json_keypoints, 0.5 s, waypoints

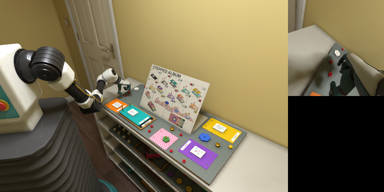R 535 -381 855, 0 0 -100, 64 -77 0, 36, tips 15 12 111, 15 82 112, 6 44 74, -10 40 66, -21 39 59. Base. Camera -600 -509 1558, 83 -1 -56, -7 -99 -8
{"arm": {"points": [534.6, -381.3, 975.1, 516.9, -360.0, 855.1, 552.5, -402.7, 855.1], "thumb": [14.8, 12.0, 110.7], "index": [15.0, 81.6, 111.9], "middle": [6.4, 43.8, 74.4], "ring": [-10.1, 40.2, 66.1], "little": [-21.4, 38.8, 59.5]}, "base": [0.0, 0.0, 0.000]}

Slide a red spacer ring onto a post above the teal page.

{"arm": {"points": [532.8, -381.9, 974.2, 515.8, -361.4, 854.2, 550.0, -402.4, 854.2], "thumb": [15.7, 15.4, 108.7], "index": [16.0, 77.7, 109.9], "middle": [6.4, 43.5, 73.9], "ring": [-10.0, 40.0, 65.9], "little": [-21.1, 39.2, 59.1]}, "base": [-0.3, 0.1, 0.000]}
